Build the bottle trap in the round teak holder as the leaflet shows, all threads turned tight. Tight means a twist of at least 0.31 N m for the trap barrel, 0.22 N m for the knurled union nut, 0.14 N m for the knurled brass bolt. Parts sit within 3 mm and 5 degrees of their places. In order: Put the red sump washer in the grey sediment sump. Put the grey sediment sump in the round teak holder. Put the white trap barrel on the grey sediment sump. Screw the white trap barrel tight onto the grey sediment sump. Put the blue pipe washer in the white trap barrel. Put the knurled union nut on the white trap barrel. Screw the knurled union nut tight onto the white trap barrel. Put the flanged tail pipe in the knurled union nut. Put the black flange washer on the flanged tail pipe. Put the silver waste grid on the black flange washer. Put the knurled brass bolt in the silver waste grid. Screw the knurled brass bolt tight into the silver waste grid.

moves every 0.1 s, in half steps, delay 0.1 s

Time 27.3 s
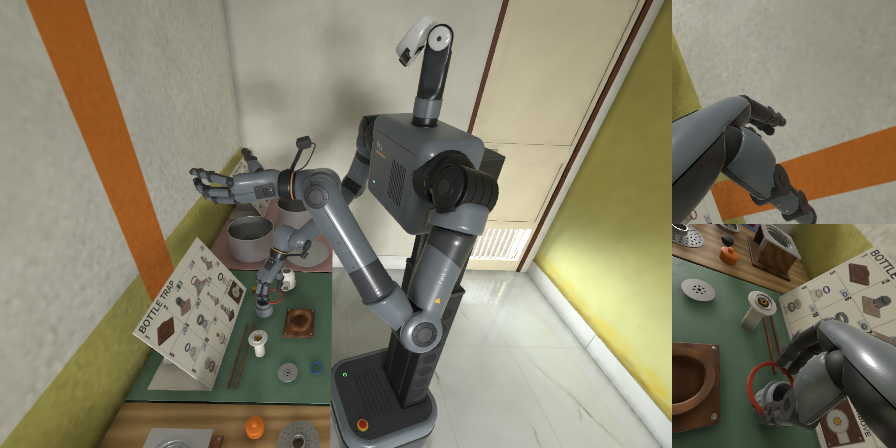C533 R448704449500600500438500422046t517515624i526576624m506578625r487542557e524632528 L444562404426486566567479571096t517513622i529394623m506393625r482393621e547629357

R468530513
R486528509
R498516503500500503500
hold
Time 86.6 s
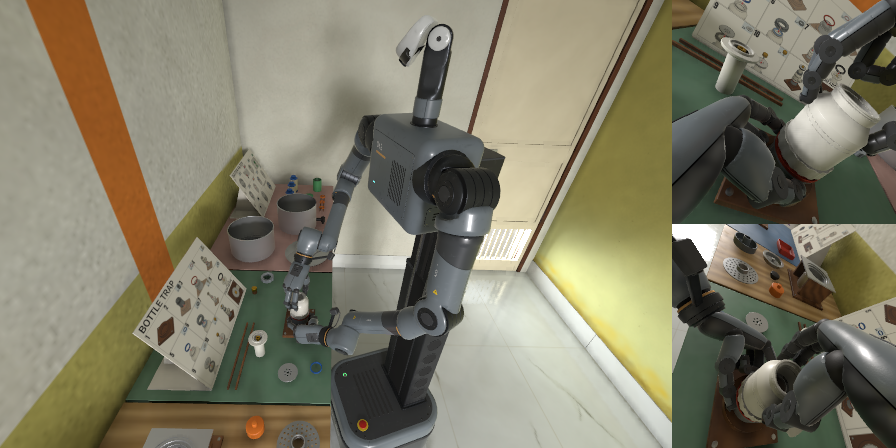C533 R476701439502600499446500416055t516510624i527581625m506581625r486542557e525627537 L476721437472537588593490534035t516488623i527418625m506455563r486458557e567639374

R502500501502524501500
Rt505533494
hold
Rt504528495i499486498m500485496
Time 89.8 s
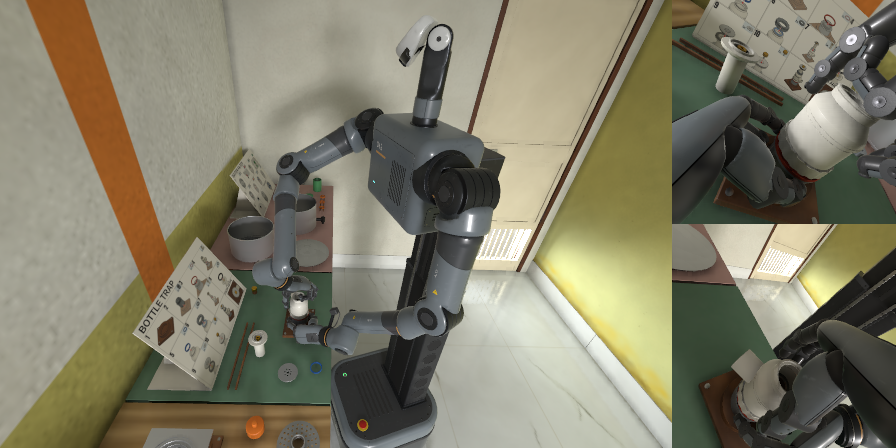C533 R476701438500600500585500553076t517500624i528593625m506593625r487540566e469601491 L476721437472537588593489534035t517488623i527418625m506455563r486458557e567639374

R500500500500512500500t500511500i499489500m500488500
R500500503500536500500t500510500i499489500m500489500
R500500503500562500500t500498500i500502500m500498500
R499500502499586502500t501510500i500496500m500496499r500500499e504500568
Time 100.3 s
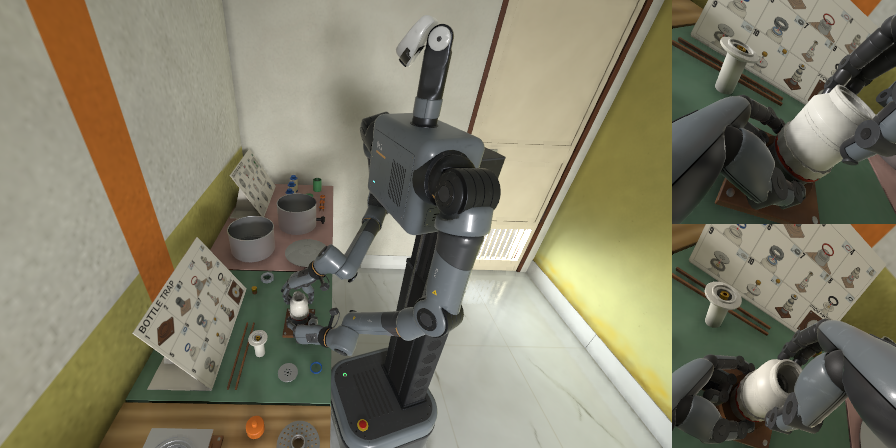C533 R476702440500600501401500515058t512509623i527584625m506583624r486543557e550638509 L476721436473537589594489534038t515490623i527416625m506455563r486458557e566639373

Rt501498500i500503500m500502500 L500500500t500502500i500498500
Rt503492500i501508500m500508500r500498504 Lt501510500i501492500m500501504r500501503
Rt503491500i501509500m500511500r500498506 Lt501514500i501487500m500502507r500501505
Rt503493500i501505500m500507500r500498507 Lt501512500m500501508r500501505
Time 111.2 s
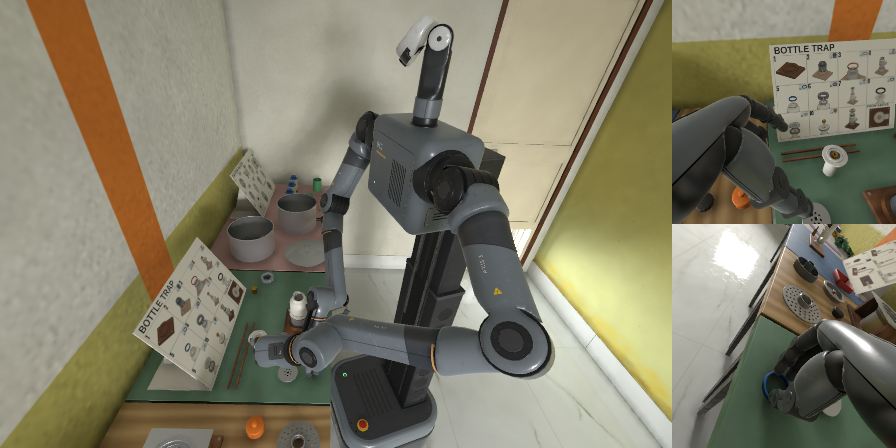C533 R493727394500600500477500403020t516530623i525565624m506567625r486543556e505634494 L466672375491582557599500515058t517505623i528403625m506456575r487460567e573599324

R500480500
R500472503
R497456508500504500500
R494444515502510501500
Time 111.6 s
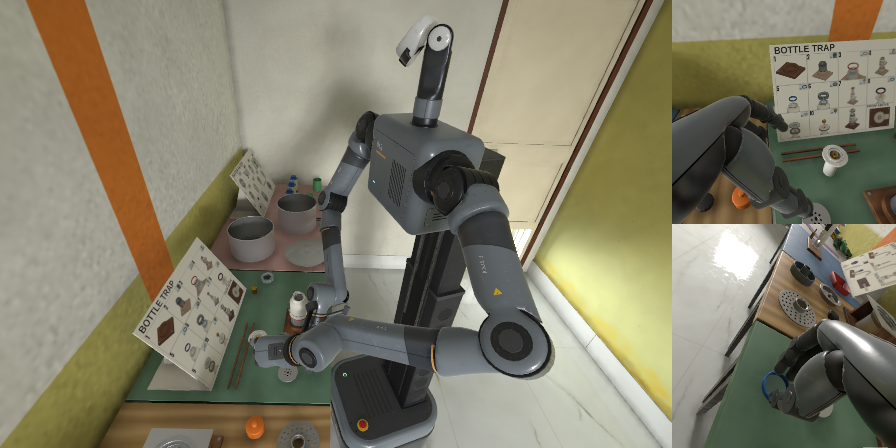C533 R493722395500600500477500403020t517530623i525565624m506567625r486543556e503633497 L466672374491582557599500515058t517505623i528403625m506456575r487460567e573599324

R488430529500514500500
R483420542500518500500
R478416556500520500500
R475418564500520500500e489474574
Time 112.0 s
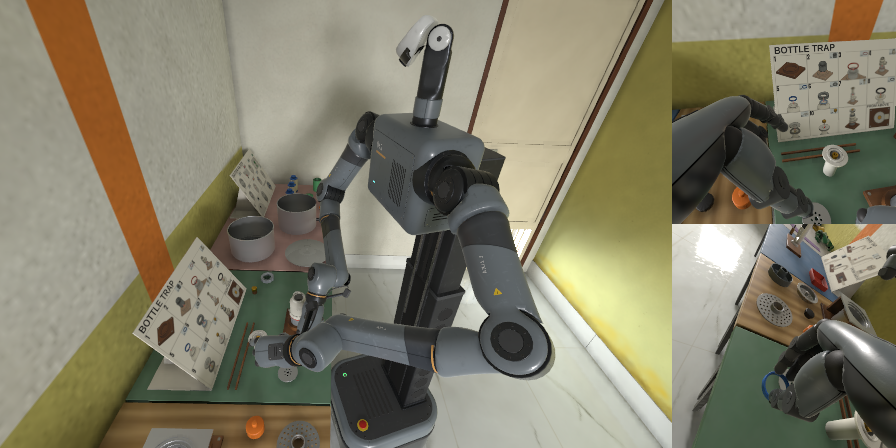C533 R490706402500600500466499406020t517530623i525565624m506567625r486543556e501631508 L466672374491582557599500515058t517505623i528403625m506456575r487460567e573599324

R471422568502522501500e491468576
R469428572503522500500
R465434576501524498500
R466440579500524500500
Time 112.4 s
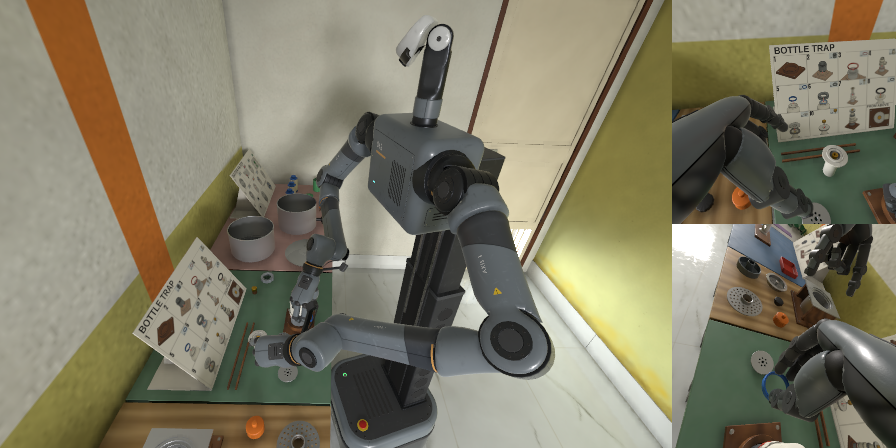C533 R484690417500600500451500413020t517530623i525565624m506567625r486543556e500624525 L466672375491582557599500515058t517505623i528403625m506456575r487460567e573599324

R467456580502524501500
R468474576502524501500
R473502560501520498500
R482528541501514498500
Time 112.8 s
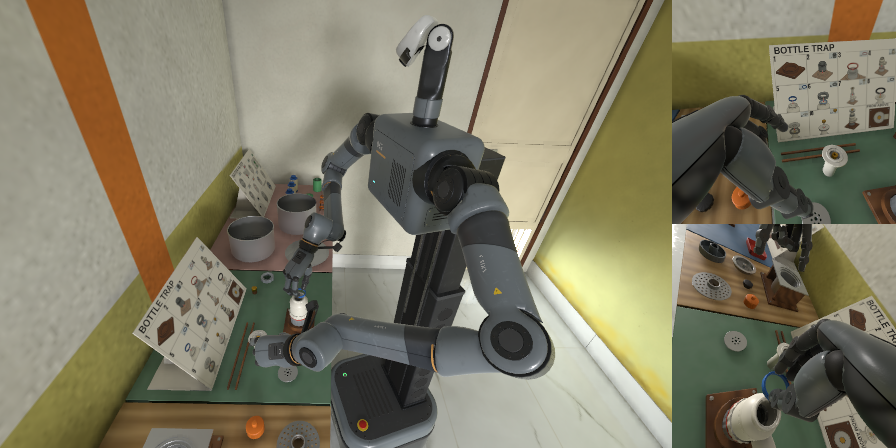C533 R477681434499600500436499423020t517530623i525565624m506567625r486543556e504617540 L466672375491582557599500515058t517505623i528403625m506456575r487460567e573599324

R490540520502508501500
R495538506e508508496
R502522501
hold
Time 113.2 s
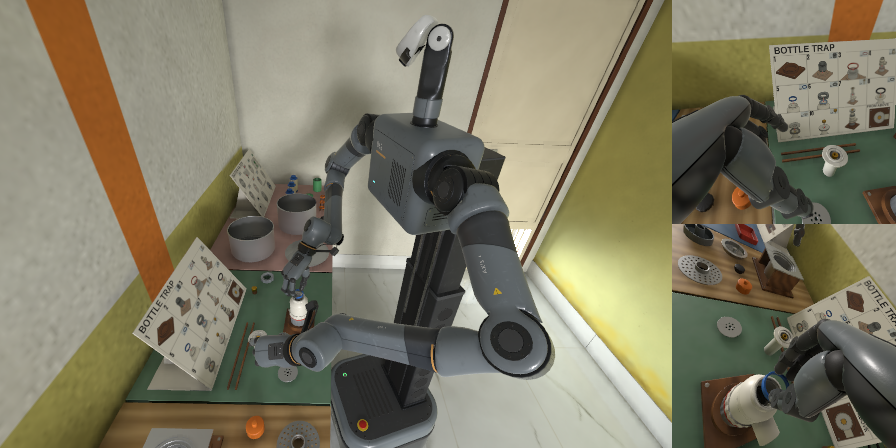C533 R475689438499600501432500426020t517530623i525565624m506567625r486543556e508617542 L466672374491582557599500515058t517505623i528403625m506456575r487460567e573599324

R502502501
hold
hold
R500504503497500498500
R499506504494502495500
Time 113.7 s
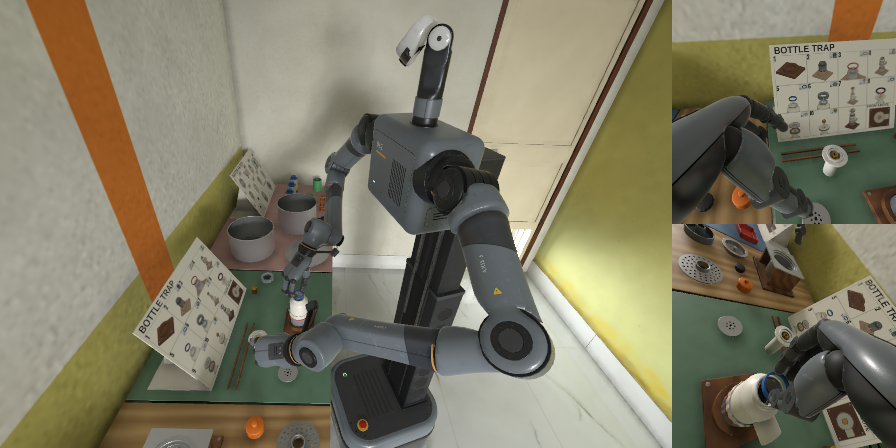C533 R475689438499600501432500426020t517530623i525565624m506567625r486543556e508617541 L466672375491582557599500515058t517505623i528403625m506456575r487460567e573599324

R499510504
R500510503497500498500
R500510500
R500510500
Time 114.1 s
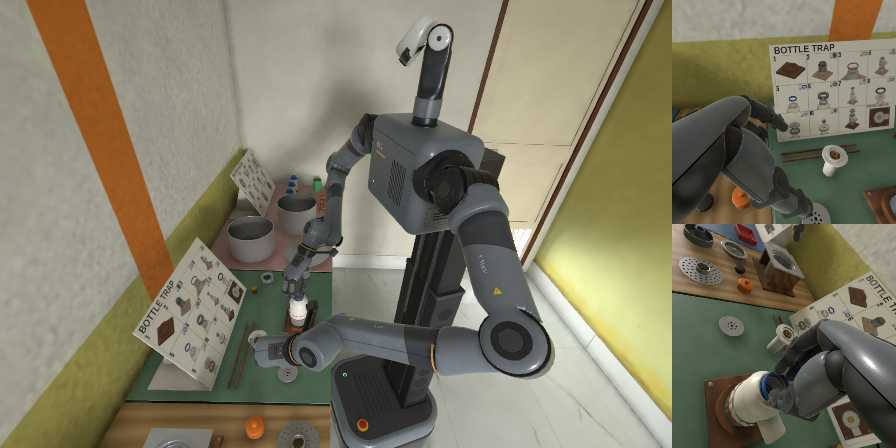C533 R475691439502600497432499427020t517530623i525565624m506567625r486543556e509617542 L466672375491582557599500515058t517505623i528403625m506456575r487460567e573599324

hold
hold
Rt500505499m500496498
Rm500498499
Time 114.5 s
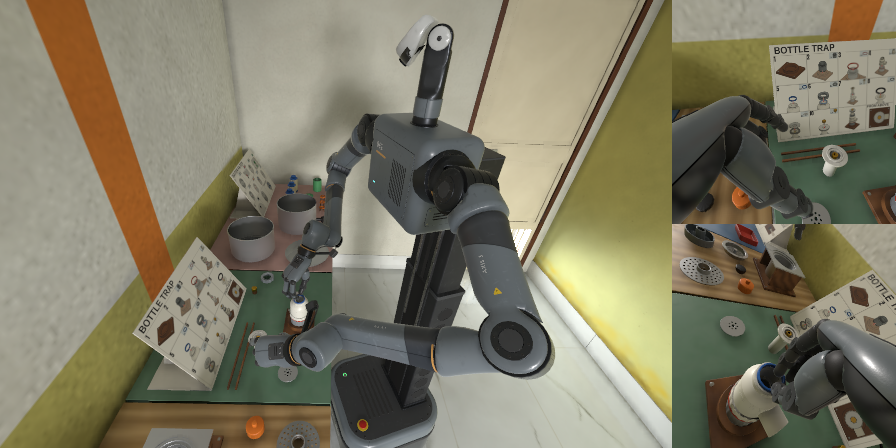C533 R475692439502600497432499427006t518539620i525561623m506563623r486543556e509617542 L466672375491582557599500515058t517505623i528403625m506456575r487460567e573599324

hold
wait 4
Rt499495501i500503501m500502501r500499503
Rt499487502i501508501m500507501r500497506
Rt499482503i501510502m500510502r500499506
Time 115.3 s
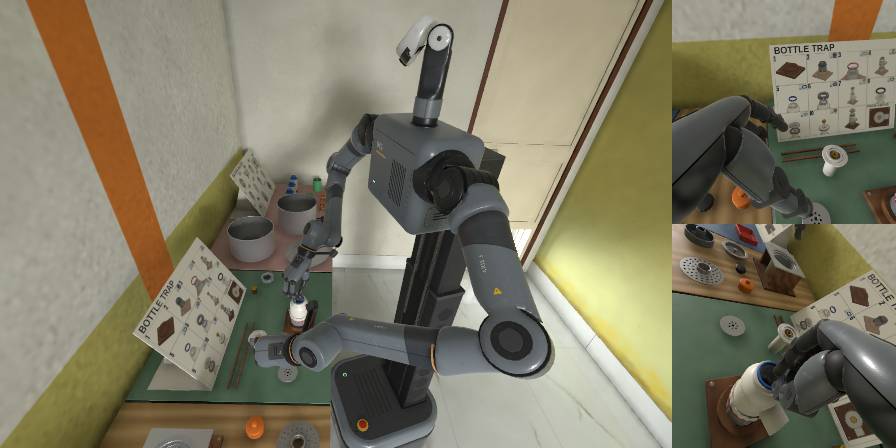C533 R475692439502600497432499427007t518539621i525562623m506562623r487542558e509617542 L466672375491582557599500515058t517505623i528403625m506456575r487460567e573599324

Rt499484502r500499506
Ri501506501m500504501r500500506
R500500500t500497500m500502500
Ri500503500r500500502
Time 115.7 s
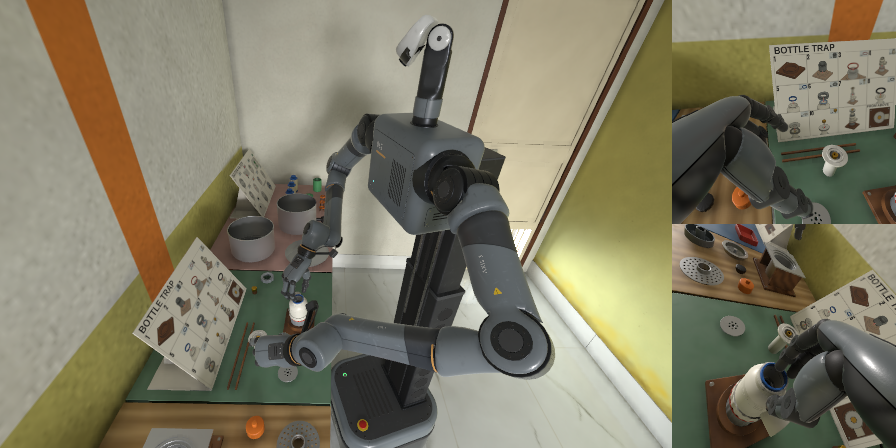C533 R475692439502600497432499427033t517521623i526570625m506572625r487540566e509617542 L466672375491582557599500515058t517505623i528403625m506456575r487460567e573599324

Ri500503500
hold
hold
Ri500501500m500499500
Rm500498500
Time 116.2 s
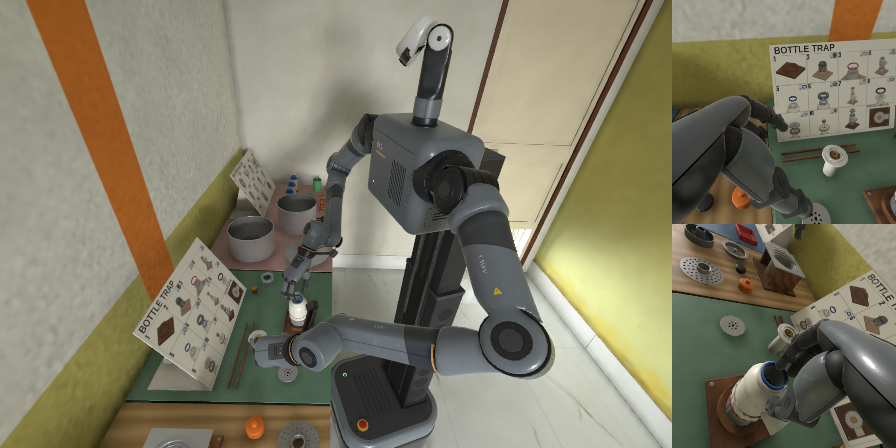C533 R475692439502600497432499427035t517522623i526572625m506573624r487540567e509617542 L466672375491582557599500515058t517505623i528403625m506456575r487460567e573599324

R500500503
R500500507
R501500508m500498500
R501500508
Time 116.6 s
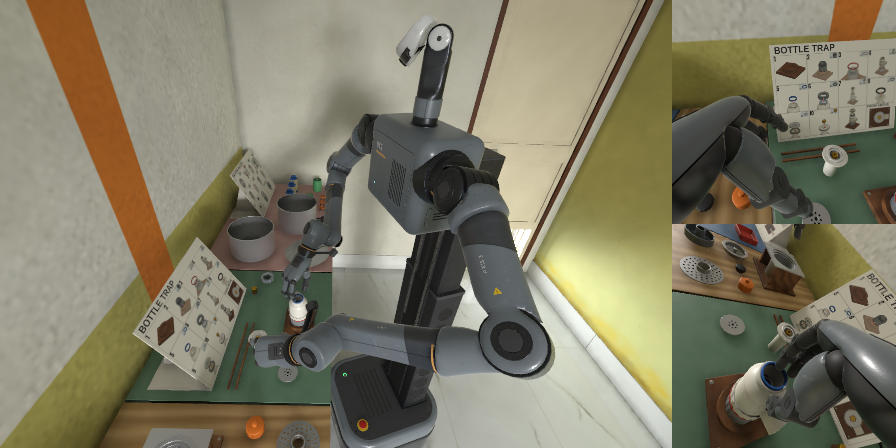C533 R475692440502600497432499427034t517522623i526572624m506572625r487540567e509617543 L466672375491582557599500515058t517505623i528403625m506456575r487460567e573599324

R501500508
R501498508
R501498508i500501501
R501500506
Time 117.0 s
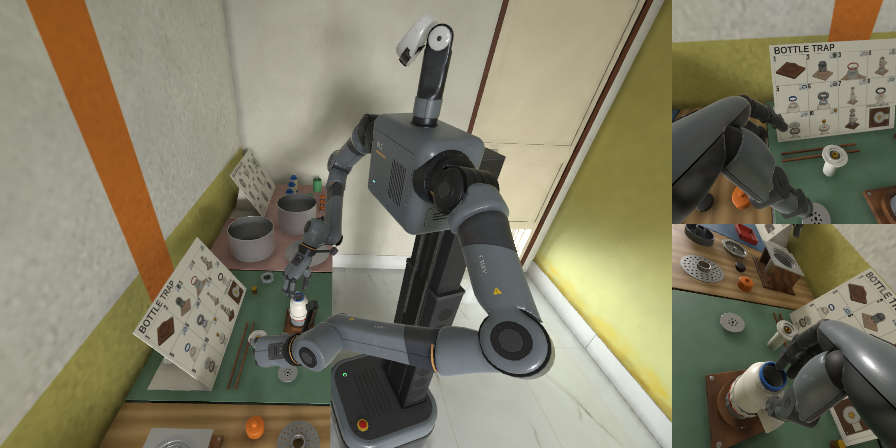C533 R475692442502600497432499427034t517522623i526572624m506571625r487540567e510616544 L466672375491582557599500515058t517505623i528403625m506456575r487460567e573599324

R499500504i500499500
Rm500501500
hold
R502498501
R502496501
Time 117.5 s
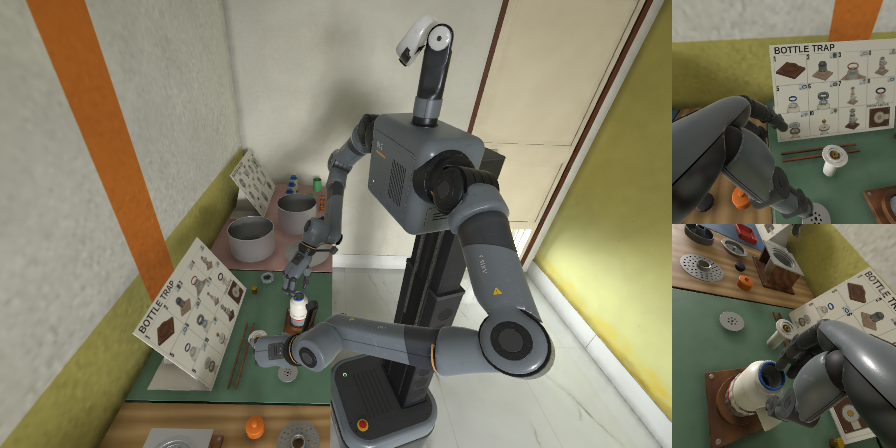C533 R475692442502600497432499427033t517522623i526572625m506571625r487540567e510615545 L466672375491582557599500515058t517505623i528403625m506456575r487460567e573599324

R500492500
R500488500
R500486500
R500484500
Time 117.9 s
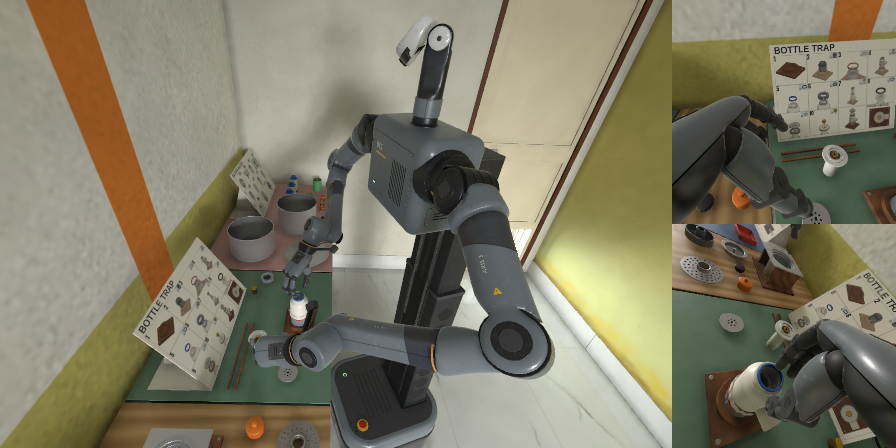C533 R476691442502600497432499427034t517522623i526572625m506572625r487540567e510614545 L466672375491582557599500515058t517505623i528403625m506456575r487460567e573599324

hold
R500496500
hold
hold
R496486509497506510500t500497501i500503500m500503500 L509516514510492500500
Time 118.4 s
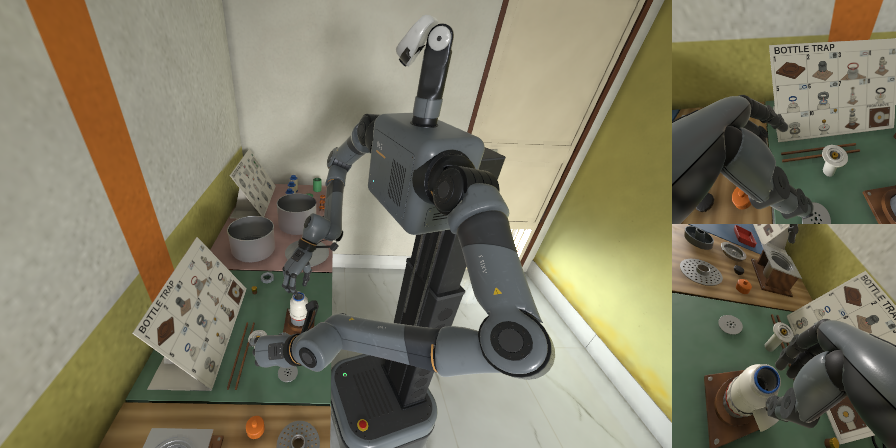C533 R476688443502600497432499427034t517522623i526572625m506572625r487540567e510613546 L466672375491582557599500515058t517505623i528403625m506456575r487460567e573599324

R488476519493510522500t500491501i501509500m500509500 L520534530522486501500
R476486539488516533500t500486500i501514500m500514500 L532552547526482502500
R463504560483520542500t500483500i502517500m500517500e600508523 L539562559526480502500
R454520575483520540500 L541572568528480503500
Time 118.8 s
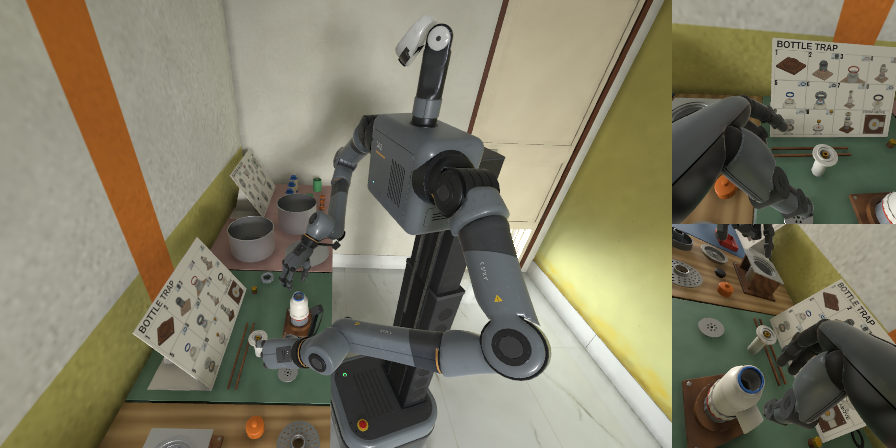C533 R471685447487599493428485432049t517514624i527580625m506580625r487540567e519614549 L469679380486574566597498523058t517505623i528403625m506456575r487460567e579608330

R448532583484520531500 L539578574528480503500
R443544587487520520500e577516490 L538582576526480505500
R440550590490520510500e533510492 L537584578525482506500
R436552589494522498500e498504496 L537584578525482506500
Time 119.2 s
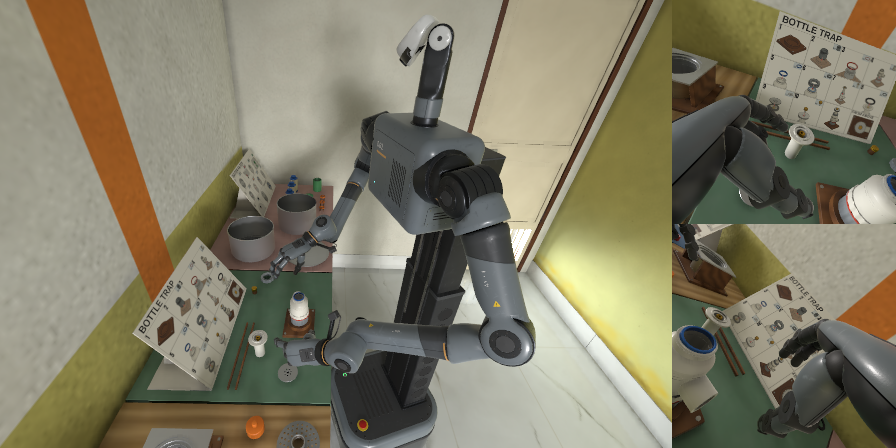C533 R460690464462592486425461447074t517502624i528592625m506592625r487540567e539617550 L477694396474559577593494536058t517505623i528403625m506456575r487460567e590625349

R435548584497520488500 L531578573524482505500
R436546579500518480500 L524572568519484504500
R441546573504518475500 L516564559516488505500
R446544562507518470500 L507556550512492504500
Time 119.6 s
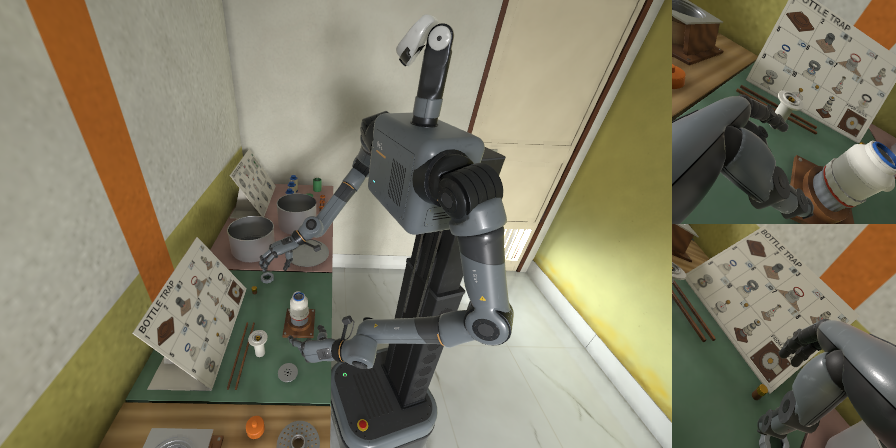C533 R446701482467594489415465459074t517502624i528592625m506592625r487540567e536617549 L484711412461543582588491547058t517505623i528403625m506456575r487460567e591634367

R452546554511516466500 L500548543508494503500
R460546547514514465500 L491530538
R470544540511512468500 L486512532
R482538527508506479500 L488502519
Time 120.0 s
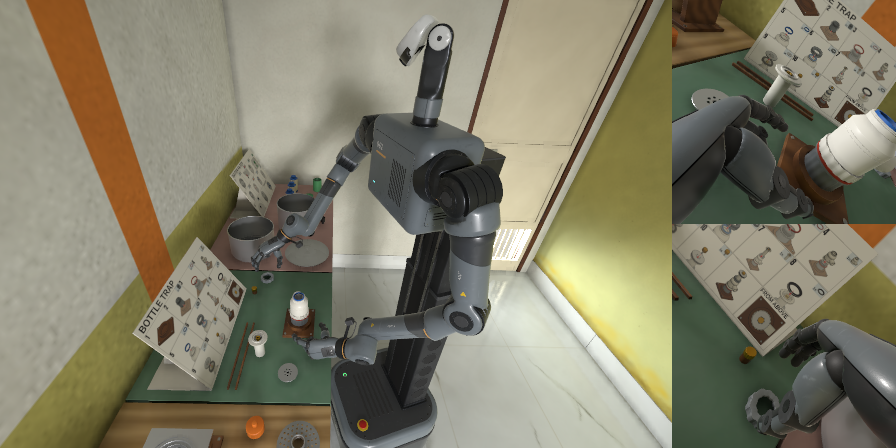C533 R437711494489599496406489468074t517502624i528592625m506592625r487540567e516611551 L484721422456536582586490550058t517505623i528403625m506456575r487460567e583638376

R494532511506502489500
R503520500 L503500500
R502506497
hold
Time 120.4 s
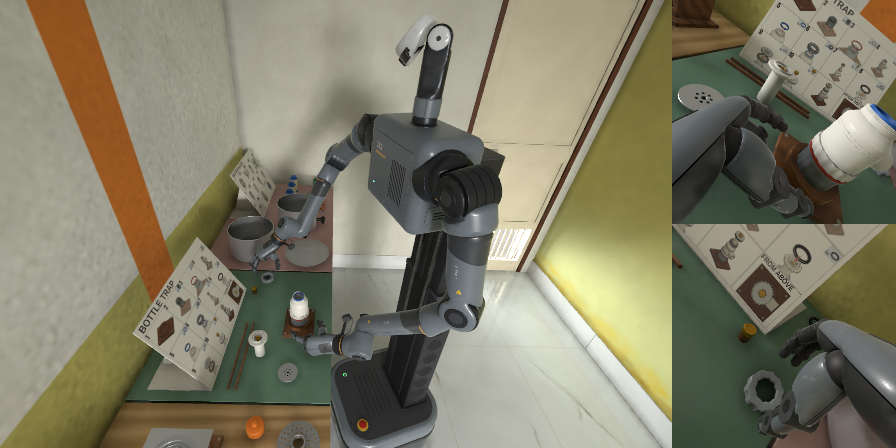C533 R435719498500600500404500471074t517502624i528592625m506592625r487540567e508611548 L483721424457537582586490550058t517505623i528403625m506456575r487460567e582638378

hold
R498514499 L488500519
R500528497499500502500 L478500539
R500532497 L475500546
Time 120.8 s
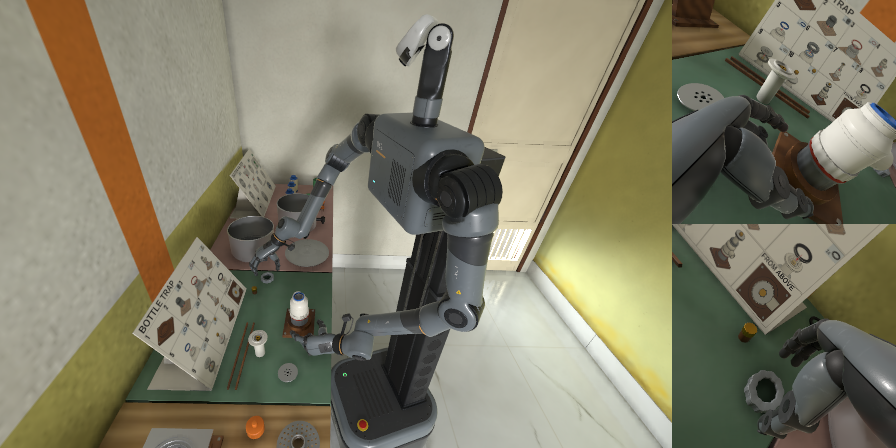C533 R435720497500600500404500471074t517502624i528592625m506592625r487540567e508612547 L482721426457537582586490550058t517505623i528403625m506456575r487460567e581639379

R500530500 L478500543
R500526500 L482500534
R500518500 L486500525
R500510500 L493500512
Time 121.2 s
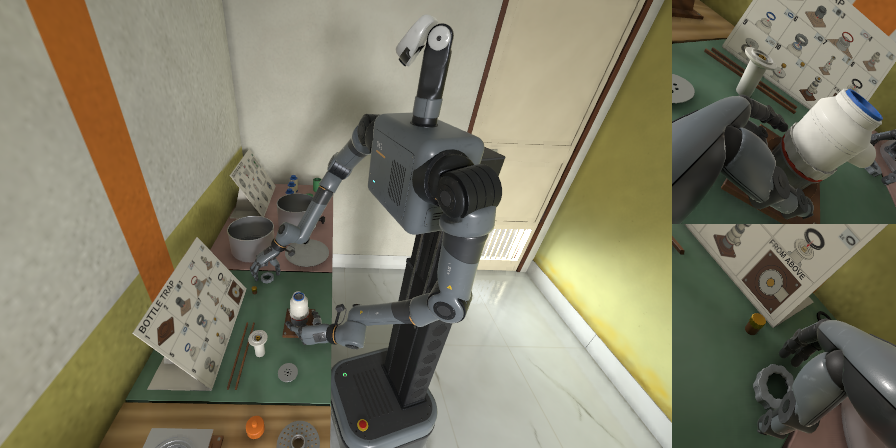C533 R435726497500600500404500471074t517502624i528592625m506592625r487540567e511618542 L477721435457537582586490550058t517505623i528403625m506456575r487460567e577640386

Re496500499
hold
L500500500
Rt500502500i500498500m500497500 Lt500496500i500502500
